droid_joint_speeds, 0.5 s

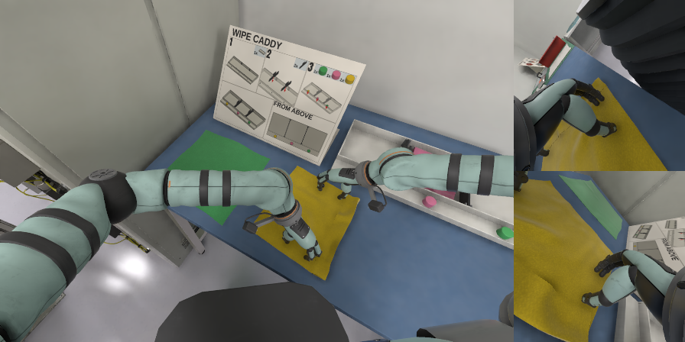R joints 51 79 -80 114 73 -25 12, 410 -260 15, 0 0 -100, 66 75 0, 44, tips 13 11 105, 20 68 106, 5 68 105. L joints 67 12 -81 90 106 -66 -31, 264 -132 15, -1 0 -100, 66 75 -1, 45, tips 13 -11 104, 20 -68 105, 5 -68 106. Torso joints 280. Base. Camera 114 -10 577, 57 -7 -82, -11 -99 1

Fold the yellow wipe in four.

[-0.01, -0.01, 0.00, -0.02, 0.00, 0.01, -0.01, 0.46, 0.000, 0.000, 0.000, 0.000, 0.000, 0.000, 0.000, 0.000, 0.000, -0.01, -0.01, 0.00, -0.02, -0.01, 0.00, -0.02, 0.45, 0.000, 0.000, 0.000, 0.000, 0.000, 0.000, 0.000, 0.000, 0.000, 0.000, 0.000, 0.000, 0.000]
